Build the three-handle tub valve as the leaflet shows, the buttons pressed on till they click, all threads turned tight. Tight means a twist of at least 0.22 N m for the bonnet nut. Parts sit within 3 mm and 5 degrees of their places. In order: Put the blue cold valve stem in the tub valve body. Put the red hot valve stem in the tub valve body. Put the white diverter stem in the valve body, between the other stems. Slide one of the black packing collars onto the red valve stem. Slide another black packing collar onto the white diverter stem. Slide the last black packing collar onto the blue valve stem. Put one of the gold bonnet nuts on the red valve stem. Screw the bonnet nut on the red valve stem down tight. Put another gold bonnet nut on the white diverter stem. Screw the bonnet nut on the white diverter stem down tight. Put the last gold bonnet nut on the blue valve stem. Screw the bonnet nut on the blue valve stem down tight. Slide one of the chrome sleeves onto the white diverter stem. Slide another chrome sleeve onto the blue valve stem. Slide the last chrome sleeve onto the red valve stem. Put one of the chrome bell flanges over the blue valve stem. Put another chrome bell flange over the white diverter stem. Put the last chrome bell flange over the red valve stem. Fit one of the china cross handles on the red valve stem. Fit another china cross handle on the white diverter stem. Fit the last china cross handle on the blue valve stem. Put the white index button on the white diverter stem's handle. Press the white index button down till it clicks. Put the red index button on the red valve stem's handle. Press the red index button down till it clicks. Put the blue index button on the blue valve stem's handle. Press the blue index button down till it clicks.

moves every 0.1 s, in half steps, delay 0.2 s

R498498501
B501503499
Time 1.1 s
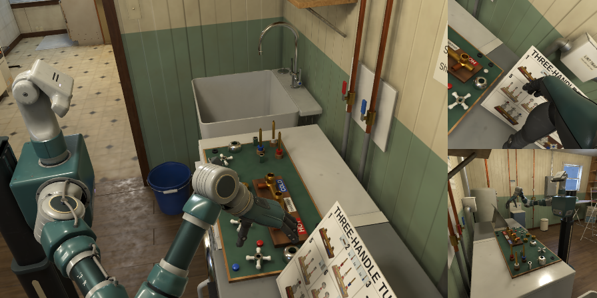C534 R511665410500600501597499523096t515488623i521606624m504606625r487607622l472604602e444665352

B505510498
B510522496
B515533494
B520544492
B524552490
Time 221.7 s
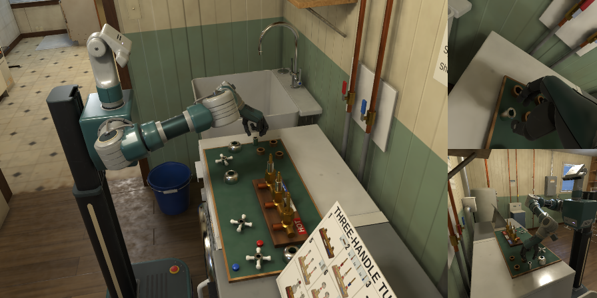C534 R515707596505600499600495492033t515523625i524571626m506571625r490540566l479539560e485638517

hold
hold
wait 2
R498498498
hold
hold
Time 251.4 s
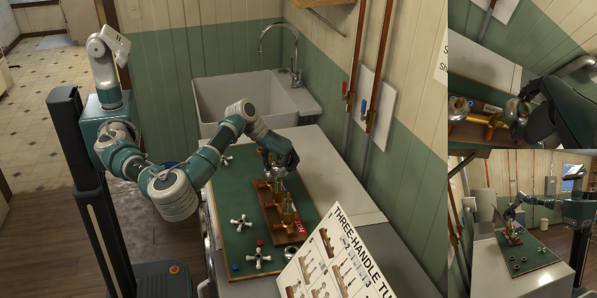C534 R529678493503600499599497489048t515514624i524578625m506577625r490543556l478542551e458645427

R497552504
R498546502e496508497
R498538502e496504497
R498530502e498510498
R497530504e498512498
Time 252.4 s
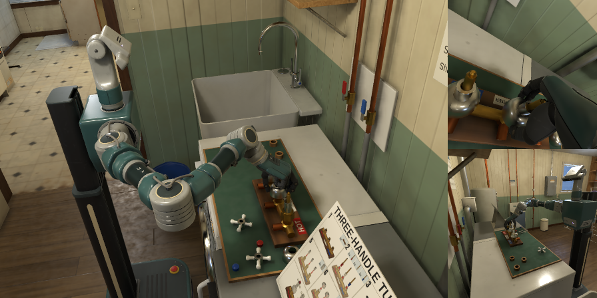C534 R529699493503600499599497489048t515514624i524578625m506577625r490543556l478542551e457651426

hold
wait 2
Rt501514498i499493499m500494498
Rt500505500i500498500m500498500
Rt500499500i500501500m500501500
Rt500499500i500501500m500501500
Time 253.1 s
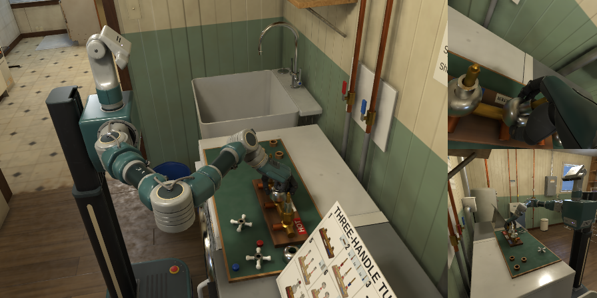C534 R529701493503600499599497489050t515513624i524578625m506577625r490543556l478542551e457652426

Rt500498500i500502500m500502500
Rt500498500i500502500m500502500
Rt500495500i500505500m500507500r500499501l500499501
Rt500496500m500506500r500498504l500500503
Rt500498500m500504500r500499503l500499504
Rr500499507l501498506
R498496502t500499500i500503500m500502500r500499505
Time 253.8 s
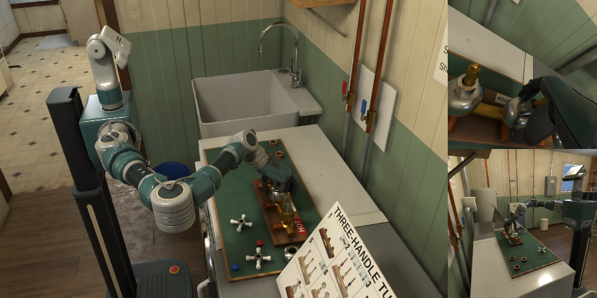C534 R529702493503600499599497489061t515508624i524583625m506584625r490542557l478541552e457652426

R498480502t500497500i500504500m500504500r500499505l500499502
R498458502i500504500l500500502
R497434504r500500502
R497416504
R498400502
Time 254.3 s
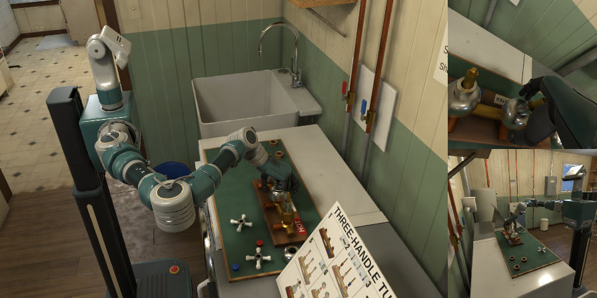C534 R529698493503600499599497489067t515506624i524588625m506588625r490540565l478539558e457651426

R500386502
R500378502
R500382502500502500500
R498400502500510500500e511456518
R498422502500518500500
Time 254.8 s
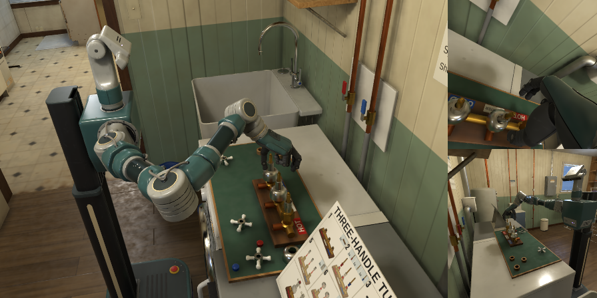C534 R529673493503600499599497489069t515505624i524589625m506589625r490540566l478540559e458644427

R498432500500530500500
R499436496500536502500
R499436492498540500500
R498442484498540500500
R499452467498540500500e500466514
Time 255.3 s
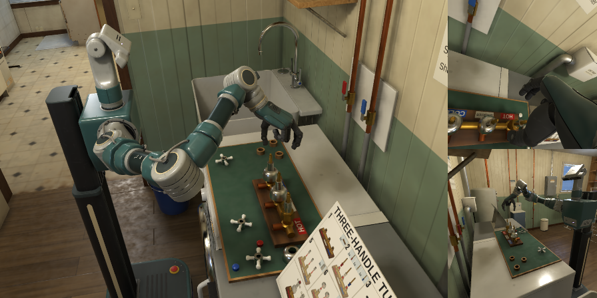C534 R529653493503600500596497471069t515505624i524589625m506589625r490540566l478540559e462634433

R501468454500540500500e487466504
R502492446500540500500e479470495
R502516446500540500500e477476490
R502530448500540500500e479480491
R501538452500540500500e483482493
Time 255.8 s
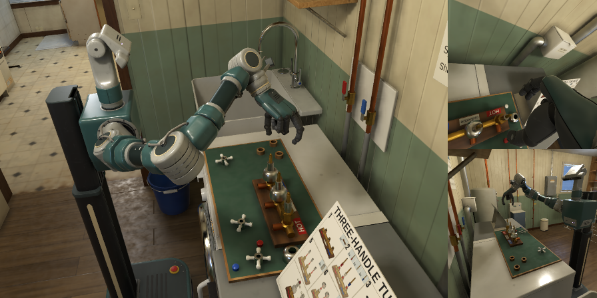C534 R529643484502600499580497440069t515505624i524589625m506589625r490540566l478540559e461625437

R501542456498540500500e486482498
R500546460498540500500e490482500
R502546462500540500500e495488503
R502548462500540500500e504500503
R502550462500540500500
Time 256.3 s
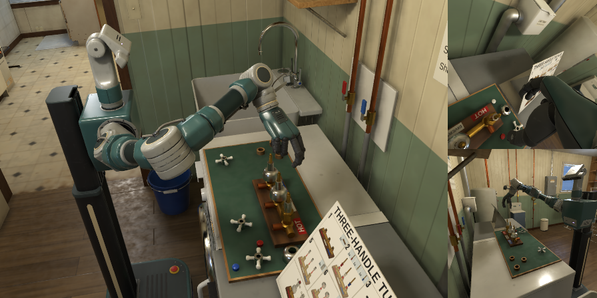C534 R530653471501600498555497416069t515505624i524589625m506589625r490540566l478540559e457620435

R500552464498540500500
R499552465498540500500
R499552467500540500500
R501552468500540500500
R501552468500540500500
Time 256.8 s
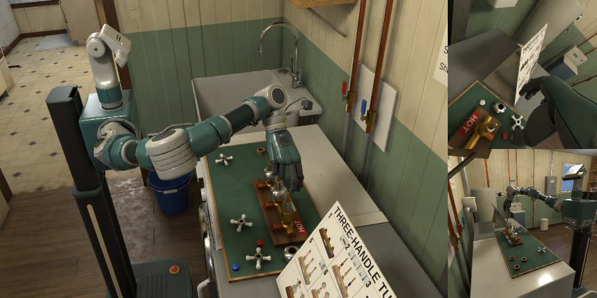C534 R531666461501600498523497403069t515505624i524589625m506589625r490540566l478540559e459622436

R500554472500538500500
R498554471500540500500
R498556473500540500500
R500556474498540500500
R500556476498540500500
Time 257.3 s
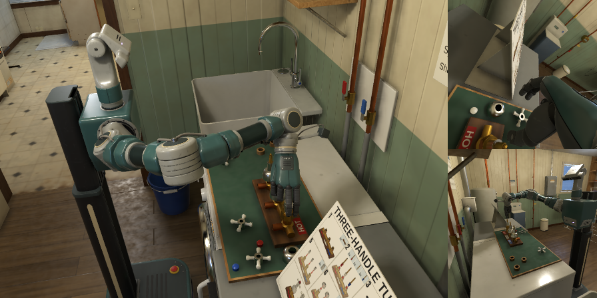C534 R532679453500600498489498401069t515505624i524589625m506589625r490540566l478540559e464628437

R500556476500540500500
R499558478500540500500
R499558480500540500500
R498556486500540500500
R498552488500538500500
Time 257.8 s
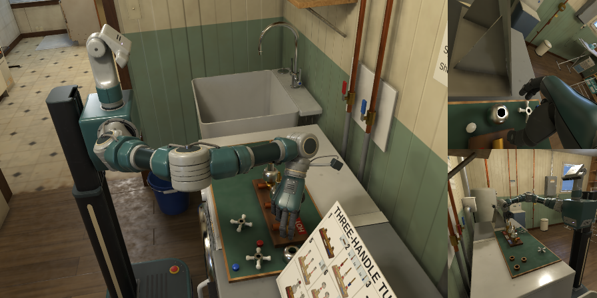C534 R533694447499600498455498411069t515505624i524589625m506589625r490540566l478540559e468635439

R497542493498532498500
R498532498498526498500
R498516502500516500500
hold
hold
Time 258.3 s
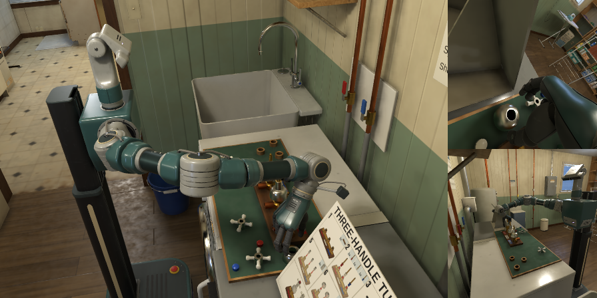C534 R533707444499600498430498428069t515505624i524589625m506589625r490540566l478540559e473642443

hold
hold
R498516500500500498500e503502505
R498532500t500502500i500499500
R496542501t500501500m500499500
R496540501
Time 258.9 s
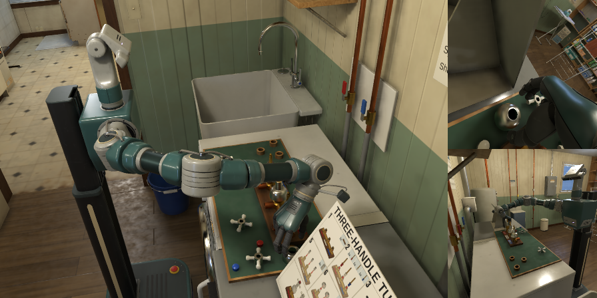C534 R533708444499600499428498430069t515505624i524589625m506589625r490540566l478540559e474643443

R496532501
R498520502
R498508502
hold
hold
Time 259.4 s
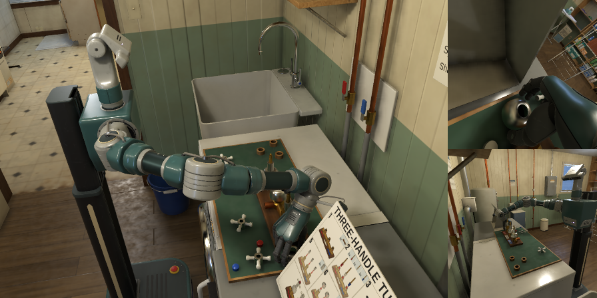C534 R533718443499600499428498430067t515506624i524588625m506588625r490540566l478540559e474647444

Rt500506500i500494500m500495500
hold
Ri500494500m500495500
Rt500504500i500495500m500495500
Rt500504500i500495500m500495500
Rt500504500i500495500m500495500
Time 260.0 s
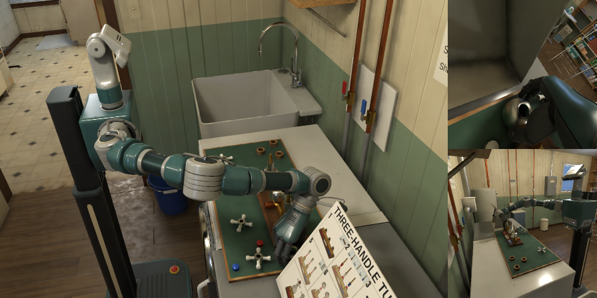C534 R533718443499600499428498430057t515511624i524582625m506583625r490540566l478540559e475647444

Rt500499500i499500500m500495500
Rt500502500i499499500m500499500
Rt501510499i499496500m500497499r500500498l501500499
Rt501517498i500492499m500494498r500500497l501500497
R498492502t501519498i500492499m500492498
R498480502t501518498i499490499m500491498r500500497
R498464502i499490499r500500497l500500498
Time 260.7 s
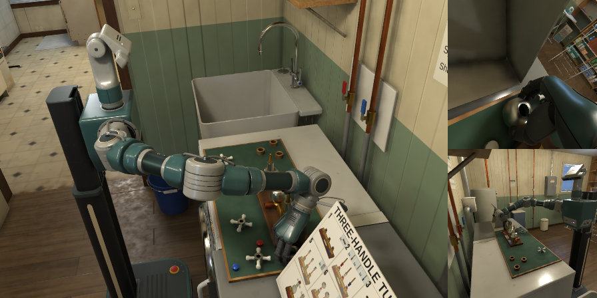C534 R533718443499600499428498430049t515514624i523578625m506578625r490540564l479540558e475647444

R496450501t501518497m500491498l500500498
R496434501r500500497l500501498
R498416502
R497408506500494498500r500500497l500501498
R496410512498488500500e490454502
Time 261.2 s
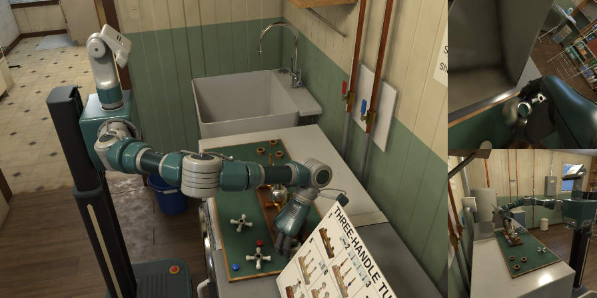C534 R533709443499600499428499430048t515514624i524578625m506577625r491540560l479540555e473643443

R497416522498478500500e491446509
R497420532500472500500t502518497r499501499l500501498e490446511
R498426542500466500500e488448512
R495430546500466500500e490450515
R496434554500464500500r500501499e492456515
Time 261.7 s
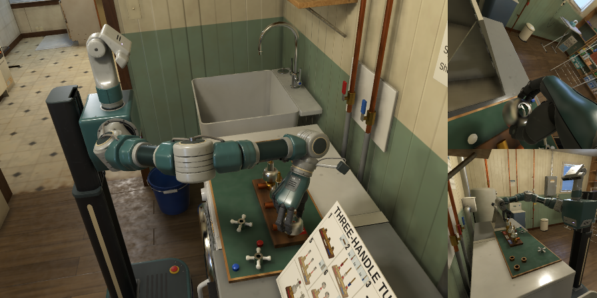C534 R533687447500600498438499421048t515514624i524578625m506577625r490540558l478541552e470631443

R496440562500464500500e495462517
R496454566500464500500e499468520
R498470568500466500500r500502499e501478518
R497490558500468500500
R498512538500474500500
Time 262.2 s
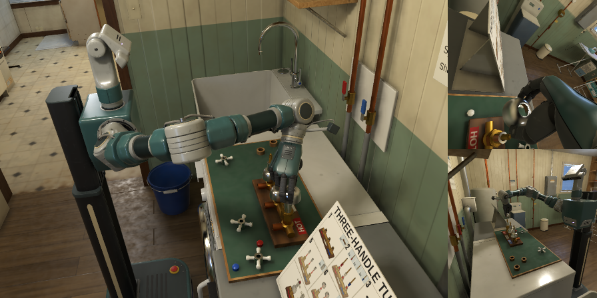C534 R532672460500600498465498406048t515514624i524578626m506577625r490542556l478542551e468619447

R497522518500482500500
hold
hold
hold
R497508504
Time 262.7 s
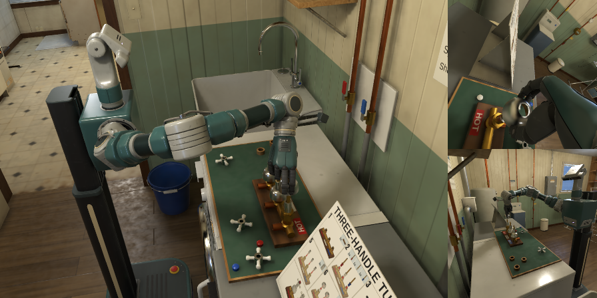C534 R532674468500600498484498401048t515514624i524578626m506577625r490543556l478542551e468619448

R498520502
R498534502
R498542502
R498552502
R498556502
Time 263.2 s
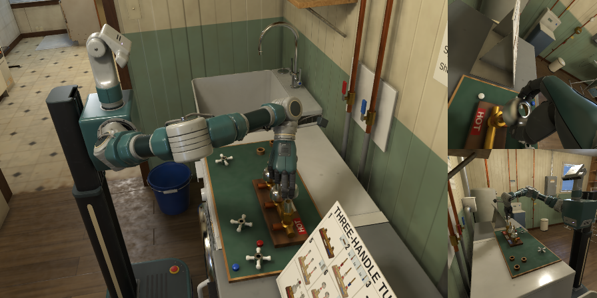C534 R532678469501600498484498401048t515514624i524578626m506577625r490543556l478542551e468620447

R496554501
R496546501
R498536502
R498530502
R498530502
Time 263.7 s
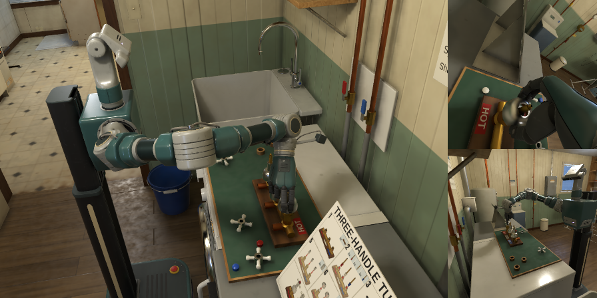C534 R532692468501600498484498401048t515514624i524578626m506577625r490543556l478542551e471626447

R498530502
R498530502
R498524502
R497516504e503502505
R497508504
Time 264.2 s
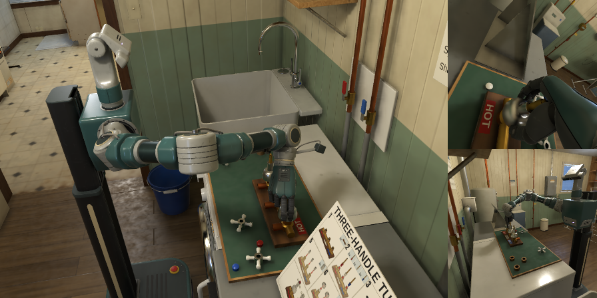C534 R533700468501600498484498401048t515514624i524578626m506577625r490543556l478542551e472629447

R498502502
hold
hold
Rt500509499i499495499m500496499
Rt500500501i500499500m500499500
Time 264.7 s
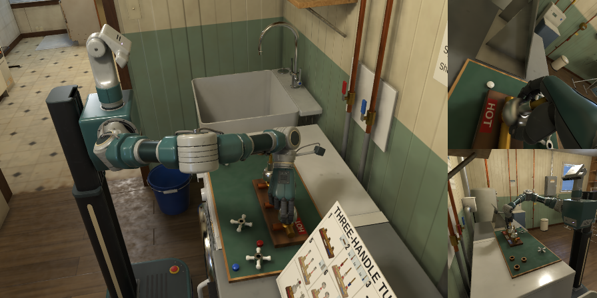C534 R533701469501600498484498401048t515514624i524578625m506577625r490543556l478542551e473629447

Rt500499500i500501500m500501500
Rt500499500i500502500m500502500
Rt500499499i500503500m500503500
Rt500498500i500503500m500503500
Rt500496500i500505500m500505500r500498504l501498502
Rt500497500l501497503
Rr500498507l500498505
